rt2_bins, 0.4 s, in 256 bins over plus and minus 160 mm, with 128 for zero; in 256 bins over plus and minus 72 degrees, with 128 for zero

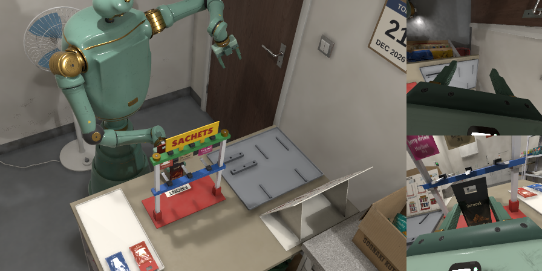R 500 -87 144, 94 -35 -1, -35 -94 -1, 66. L 381 416 386, 21 37 -90, 45 78 43, 77. Base. Camera 1314 -998 1543, -43 57 -70, 76 65 7

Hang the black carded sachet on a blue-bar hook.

0 135 126 128 128 128 128 109 128 128 128 128 128 128 77 128 128 128
